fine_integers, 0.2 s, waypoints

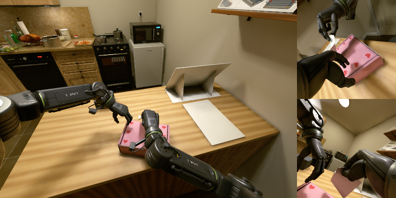R 511 -6 1032, 73 23 -64, 67 -11 73, 0, tips 12 33 103, 17 40 104, 6 40 104, -8 36 47, -18 35 43. L 545 99 960, 0 -1 -100, 19 98 -1, 40, tips 13 -13 104, 20 -65 105, 5 -65 105, -8 -34 56, -18 -32 50. Base. Head -4 39. Camera 139 -4 1436, 77 -5 -63, -7 -100 0
51052,-621,103162,18017,17908,10551,0,1239,3298,10318,1663,4013,10430,595,3974,10377,-821,3609,4715,-1839,3549,4269,54477,9877,96032,-2974,-31259,85,3963,1263,-1267,10438,2014,-6513,10501,493,-6467,10530,-821,-3353,5568,-1786,-3238,4958,0,0,0,-668,6805

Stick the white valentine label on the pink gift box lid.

51042,-1039,103299,18076,16673,10090,0,1652,4659,9763,1637,3027,9951,488,3495,10091,-828,3609,4716,-1799,3504,4301,58656,10240,96319,-3399,-31206,-56,4004,1268,-1259,10437,2011,-6510,10498,488,-6459,10528,-825,-3345,5570,-1746,-3232,4892,3,-11,1,-668,6809
